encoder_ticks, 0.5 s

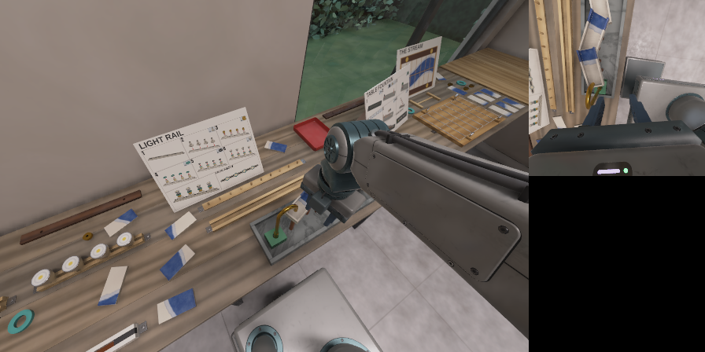R joints -49 -6 21 122 2 63 56, 167 314 300, 0 0 -100, 22 -98 0, 45. Torso joints 516. Base. Head 60 54. Camera -40 213 718, 29 51 -81, 87 -50 0
1488,1984,2281,3438,2073,2767,2685,45,516,0,0,2048,2733,2667

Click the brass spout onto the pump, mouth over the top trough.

1583,1928,2095,3497,2055,2771,2191,54,516,0,0,2048,2733,2667
